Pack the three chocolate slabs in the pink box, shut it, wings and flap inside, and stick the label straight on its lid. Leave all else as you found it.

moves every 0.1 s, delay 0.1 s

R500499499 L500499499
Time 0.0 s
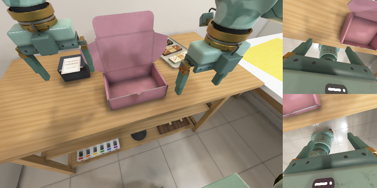C551 R538562308500600500596500530110e607529306 L448558316500600499596500529110e396513267

R500496499 L500495499e502490497
R500488498501500500500e502485495 L501487498501500500500e505473491
R501480498e503474491 L501479498e508461487
R501475498e502470490 L501474498e510460488
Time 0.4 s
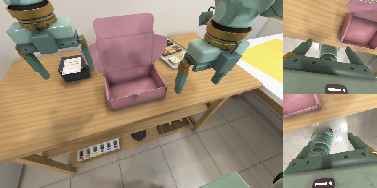C551 R538561309500600501596500530110e607529306 L448558317500600500596500530110e396511266

R500478499e501472491 L500477499e510466490
R499484501e501478493 L499484501e508475493
R500492501499500500500e500487496 Le505486497
R500498501 L500499501
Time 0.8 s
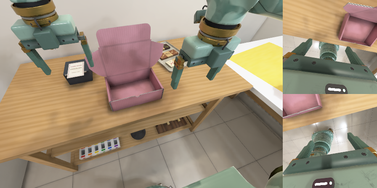C551 R536562314500600500596500530110e606525307 L447559322500600500596500529110e399504267

hold
hold
R500498499 L500498499500500500500
R500498499500500500460
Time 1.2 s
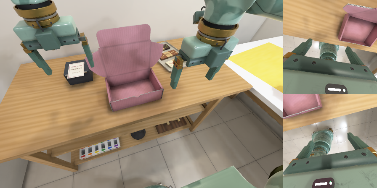C551 R536563315499600500596501530110e606526307 L447559322500600500596500529110e399504267

R504504508500505500500 L500499500503507499500
R510511519500513500500 L501500501506517497500
R515517529501520500500 L502500502509525495500
R518520536501525500500 L502499502512529494500
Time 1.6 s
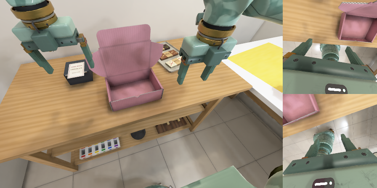C551 R540567322499600500599501513070e608528306 L447559323505600507600494508110e395508266

R519522540500527500500 L502498502513531493500
R519522541500527499500 L502498502512531493500
R520523541501527499500 L503499501512531494500
R520523541501527500500 L503499501513531494500
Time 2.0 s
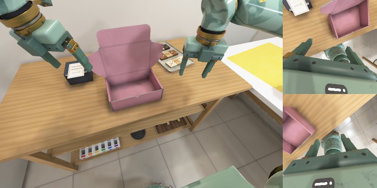C551 R547575337500600499598500478070e610532305 L448559324519596518593487467110e388516263

R520522540501527500500 L504499500513531494500
R519522541501527499500 L503499500512532493500
R519523541501527499500 L503498499512532493500
R520523541501528500500 L503498499513531494500
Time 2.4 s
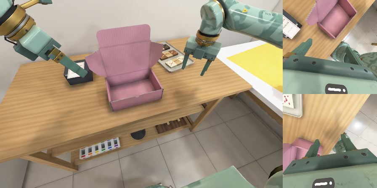C551 R556585355500600499582500442070e609536306 L449558324539590522567489426110e382528260

R519522540501527500500 L504499499512528494500
R519522541501527499500 L503499498510525495500
R519523542501527499500 L501499499506517497500
R519523541502527500500 L501499499
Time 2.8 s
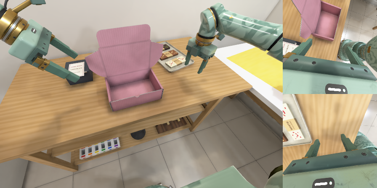C551 R565596374500600499548499412070e600542312 L450558324554582517531499405110e381538259

R517521536502524500500
R514517530501520499500 L501499499500500500500
R508509519501513499500
R503503507
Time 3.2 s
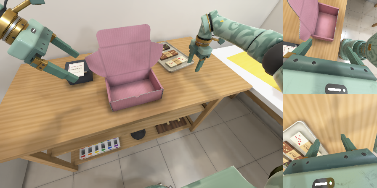C551 R571603387500600499521499402070e590545317 L451558324555582516530499404110e381538259

hold
hold
hold
hold
hold
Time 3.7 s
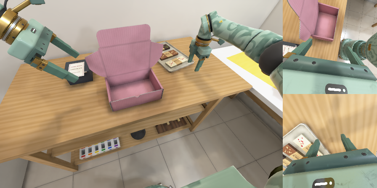C551 R571603387500600500520500402070e590545317 L451558324555582516530499404110e381538259

R499498500
hold
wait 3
B502499502
B504496504
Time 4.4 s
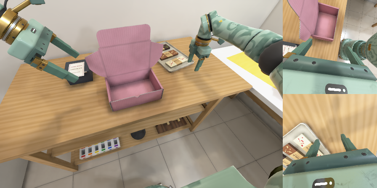C551 R571603387500600500520500402070e590545318 L451557324555582516530499404110e381538260

B506494506
L500500500 B508492509
B511490511
B513487513
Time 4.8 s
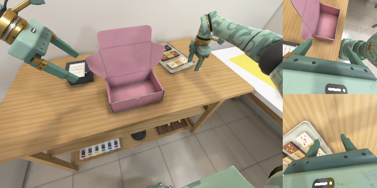C551 R571603387500600500520500402070e590545319 L451558324555582517530499404110e381538260

B515485515
B517484517
B519483519
B520482520
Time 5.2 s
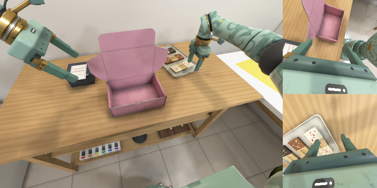C551 R571603387500600500520500402070e590545318 L450558324555582516530499404110e380538259

B520481521
B521481521
B521480522
B522480522
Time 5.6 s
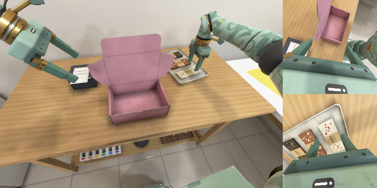C551 R571603387500600500520500402070e590545318 L450558324555582516530499404110e380538259

B522480522
B522480521
B520481521
B519482520
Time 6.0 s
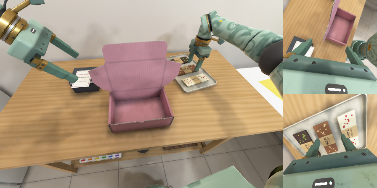C551 R571603387500600500520500402070e590545319 L451558324555582516530499404110e381538260

B518483519
B517484517
B515486515
B513488513
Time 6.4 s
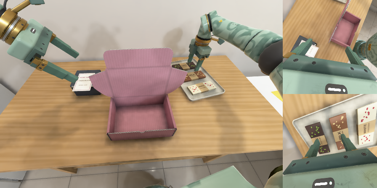C551 R571603387500600500520500402070e590545317 L451558324555582516530499404110e381538259

B511489511
B509491509
B507494507
B504496504
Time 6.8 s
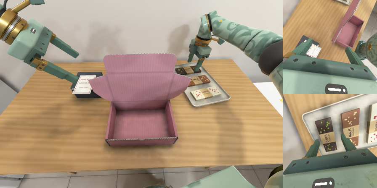C551 R571603387500600500520500402070e590545318 L450558324555582516530499404110e380538259

hold
hold
hold
hold
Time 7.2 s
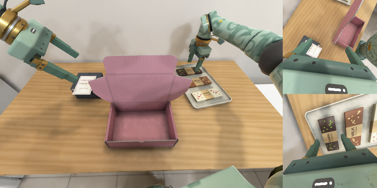C551 R571603387500600500520500402070e590545318 L450558324555582516530499404110e381538259

hold
hold
R498507499
R496515498
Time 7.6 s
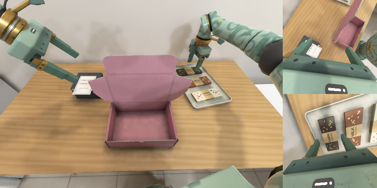C551 R571604387500600500520500402070e590546318 L451558324555582516530499404110e381538259

R496518498500501501500
R497517499
R499516499
R500513499
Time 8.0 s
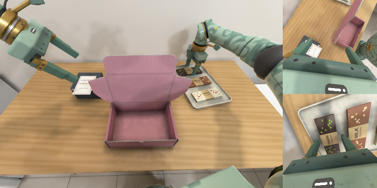C551 R569611387500600500519500402070e589550318 L451558324555582516530499404110e381538259

R500507500500500500500
hold
hold
R500499499500500500480
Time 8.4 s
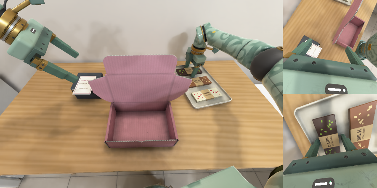C551 R569613387500600500519500402070e588551318 L451558324555582516530499404110e381538259

hold
hold
hold
R501499499500500500494
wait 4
R500488500
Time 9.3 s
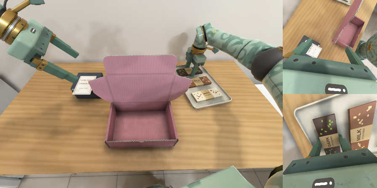C551 R570613387500600500519500402054e588551318 L451558324555582516530499404110e381538259

R500476500
R500471500
R500474499
R500484500
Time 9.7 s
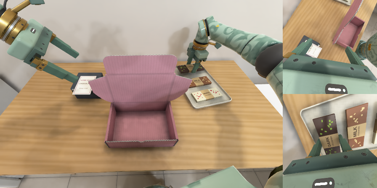C551 R570605387500600500519500402054e590546318 L451558324555582516530499404110e381538259

hold
hold
hold
B499500499
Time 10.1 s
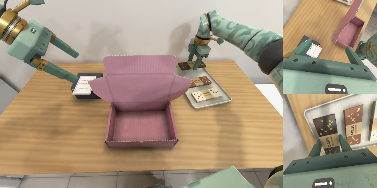C551 R570602387500600500519500402054e590545318 L451558324555582516530499404110e381538259

B493502489
R500499499 B482506472
B473509458
B471511454
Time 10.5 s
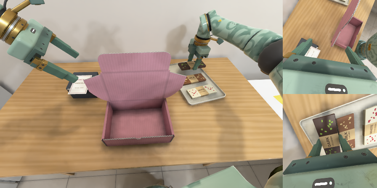C551 R570602387500600500519500402054e590545317 L451558323555582516530499404110e381538259

B477509464
B488504482
hold
hold
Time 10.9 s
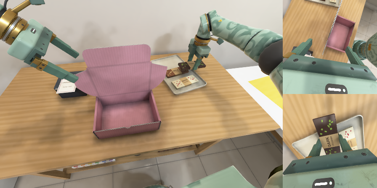C551 R569602387499600500520500402054e590545318 L450558324555582517530500405110e381538260

hold
hold
hold
hold
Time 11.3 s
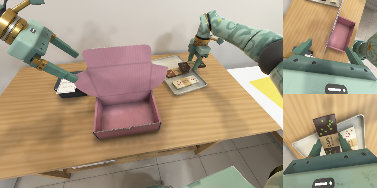C551 R570602387500600500519500402054e590545318 L451557324555582517530500404110e381538260

R499488494
R497477486
R494476468
R490484451
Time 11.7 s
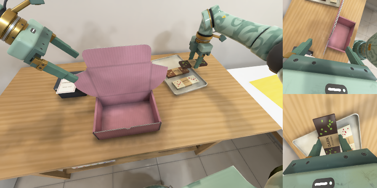C551 R568596381500600501519501402054e597542314 L451558324555582516530499404110e381538259

R489489441
R488490438499501501500
R486491438
R484491438
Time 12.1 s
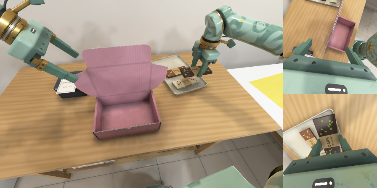C551 R563592356500600501519501402054e612541303 L451558324555582516530499404110e381538259

R479492440
R473492443
R466493448499501500500
R459494454
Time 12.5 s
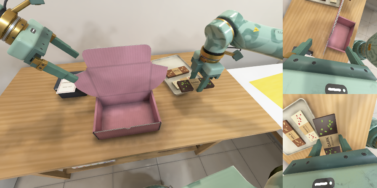C551 R551589332500600501518501402054e615541299 L451558324555582516530499404110e381538259

R452496461
R446496467499500501500
R442497474
R440498481
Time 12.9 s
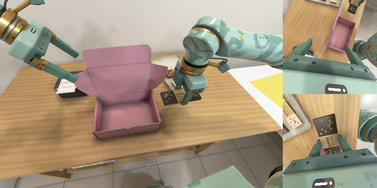C551 R530588318500600500518500402054e601543312 L451558324555582516530499404110e381538259

R437499485
R436500487500501501500
R436500489
R439499489
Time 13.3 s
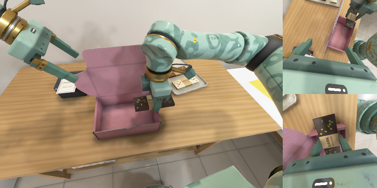C551 R507588314501600500517500401054e581545321 L451558324555582516530499404110e381538259

R448499490
R459499493
R477499496
hold
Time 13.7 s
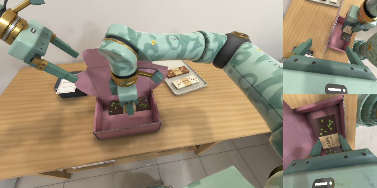C551 R487588310501600500517500401054e558544325 L451558324555582516530499404110e381538259

R499500499
hold
hold
hold
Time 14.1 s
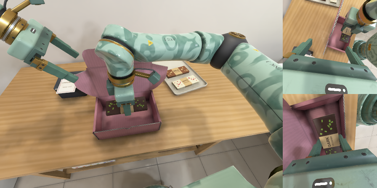C551 R487588310500600500517500401054e556545325 L451558324555582516530499404110e381538259

R499511503e500511499
R499524506
R499534505
R500538502
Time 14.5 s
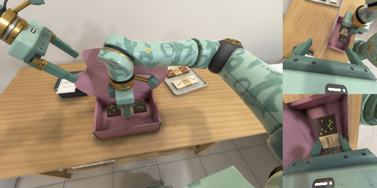C551 R486597312500600500517500401054e556551324 L451558323555582516530499404110e381538259

R500538500
R500535499
R500525499
R501516499
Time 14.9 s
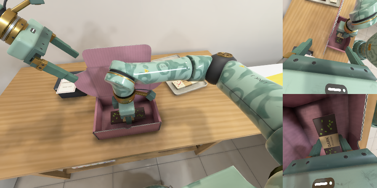C551 R486611312500600500517500401054e557558322 L451558323555582516530499404110e381538259

R500507499
hold
hold
hold
R501499500500500500516 L484499494
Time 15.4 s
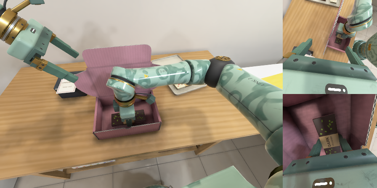C551 R486614312500600500517500401054e557560322 L451558324555582516530499404110e381538259

R501497500 L465499488
R500485499 L450499483
R500470499 L444499481
R502458499e500479505 L449499483
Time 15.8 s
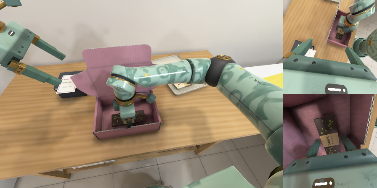C551 R486609312500600500517500401070e557557323 L435557319555582517530500405110e373539247

R507453499 L460500487500500500500
R523456495499499500500 L478500492
R541463491500497500500
R554473490500496500500
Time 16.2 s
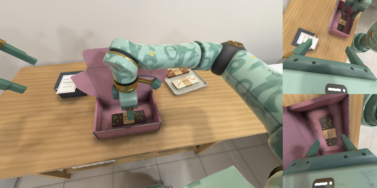C551 R490593311500600500517500402070e561549324 L421558314555582517530500405110e370539241

R560481492500496499500 L501499500
R562487499499496499500
R561492507499496499500
R558495519500495499500e560493471
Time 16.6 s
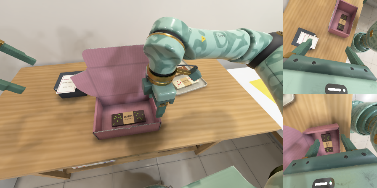C551 R517583309499600500524500403070e591541317 L421557314555582517530500405110e370539241

R554498530500495499500
R548502540500495499500
R542506547500495499500
R536510551500495499500
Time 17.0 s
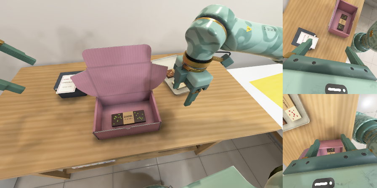C551 R539583322499600500531500405070e609539305 L421557314555582517530500405110e370539241

R532514553500495499500
R529520554501495499500
R526525553501496499500
R522530550501497499500
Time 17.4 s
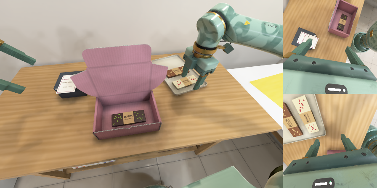C551 R550588342499600499537500407070e611540304 L421557314555582517530500405110e370539241

R519533547501497499500
R514529537
R510521526
R505512513
